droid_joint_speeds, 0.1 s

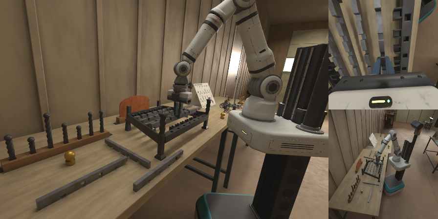R joints -4 23 126 0 30 131, 471 28 109, 0 0 -100, -80 60 0, 12. Torso joints 511. Base. Camera 547 759 329, -1 -97 -26, -100 -1 7

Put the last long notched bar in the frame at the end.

[0.02, 0.05, 0.00, 0.00, -0.05, -0.02, 1.00, 0.000, 0.000, 0.000, 0.00]
